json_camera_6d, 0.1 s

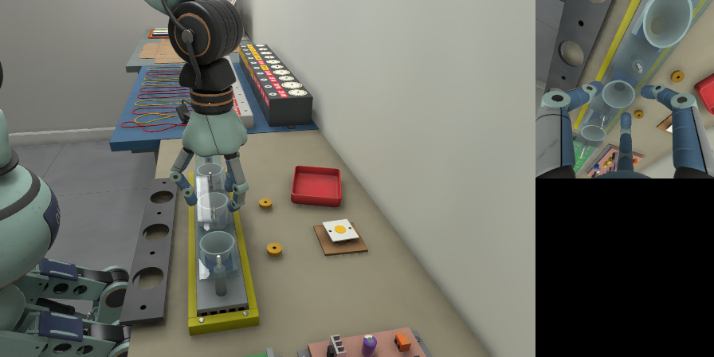R -79 27 587, -1 85 52, 98 -9 17, 57, tips 0 -43 147, 28 19 146, -27 18 146. Base. Camera 414, 1 -85 -52
{"arm": {"position": [-0.079, 0.027, 0.587], "rotation": [-0.191, -0.512, 0.837, 0.982, -0.092, 0.167], "gripper": 0.057, "thumb": [0.000, -0.043, 0.147], "index": [0.028, 0.019, 0.146], "middle": [-0.027, 0.018, 0.146]}, "base": [0.000, 0.000, 0.000]}

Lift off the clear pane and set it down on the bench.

{"arm": {"position": [-0.079, 0.021, 0.583], "rotation": [-0.191, -0.513, 0.837, 0.982, -0.092, 0.167], "gripper": 0.056, "thumb": [0.000, -0.040, 0.146], "index": [0.031, 0.016, 0.146], "middle": [-0.029, 0.015, 0.146]}, "base": [0.000, 0.000, 0.000]}
